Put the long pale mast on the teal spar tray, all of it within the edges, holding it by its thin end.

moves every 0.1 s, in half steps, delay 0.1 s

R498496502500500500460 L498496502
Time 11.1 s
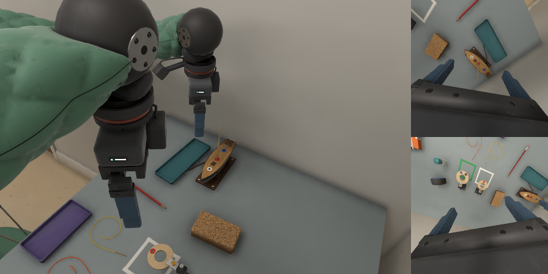C543 R480583313500600500493500600110e402542215 L501612388500600500494500600110e415606468

R493508507499500496460 L507490491497500495500e511480492
R488526514499502490460 L522478471493500491500e519452495
R482548526499504482460 L539456453490500484500e529420492
R500492500500500502463 L500500502500500500500
hold
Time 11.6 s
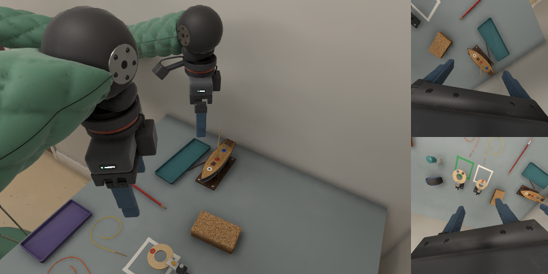C543 R477589316508600499495501600058e401544213 L502611386502600499494501600110e416603468

hold
hold
hold
R496494501 L496496501
L498496500
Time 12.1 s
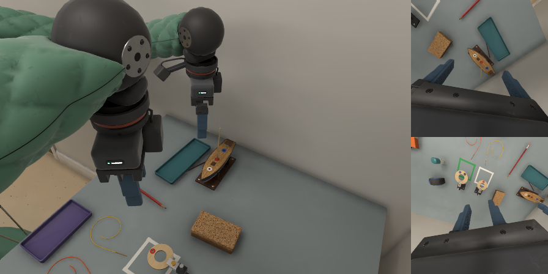C543 R479585314502600500494500600039e401543214 L502612386502600499494501600110e416603468

L501492496498500500500
L504486488496502497500e512482486
L507480483496504497500e514470488
L510472475496504497500e518460484
L514464470497504495500e521454479
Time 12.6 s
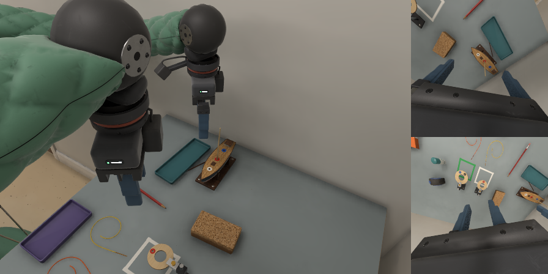C543 R479585314502600500494500600039e401543214 L504609382503600497496503600110e417600467

L515460464495504495500e522448477
L518456460495506493500e522442475
L518450456493506493500e522432477
L519444454493506493500e522426473
L521438454493504493500e520420471
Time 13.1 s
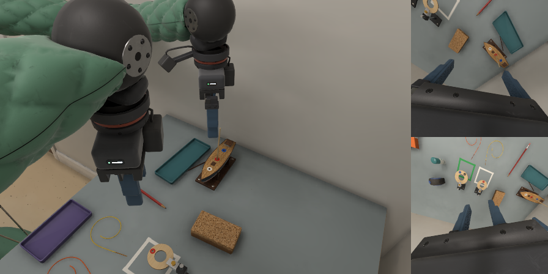C543 R479585314502600500494501600039e401543214 L508600373507599493500507600110e422585465

L522436457493504493500e519416468
L524432459491502491500e516412470
L524428461491502491500e512412469
L523428465491500491500e509418467
L525426467492500489500e507418465
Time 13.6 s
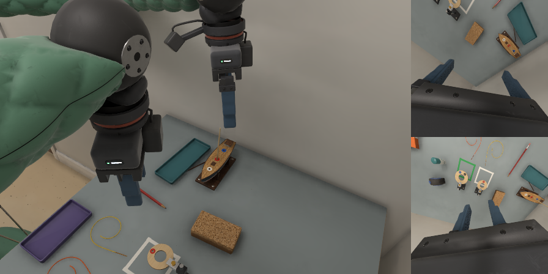C543 R479585314502600500494500600039e401543214 L516582360515598486504514599110e426562460

L524424471492500489500e503418466
L522424477494498489500e501420464
L521424481494496489500e499424464
L520430485493496491500e497438465
L518434486491498491500e497446467
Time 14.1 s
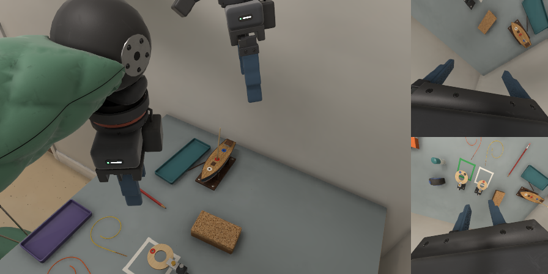C543 R479585314502600500494500600039e401543214 L523563353524595481503519598110e425538456

L516436490493498491500e494448469
L513444494495498491500e496460469
L510452497495498491500e498470473
L506464499497498493500e500482474
L504470501497498495500e501490476
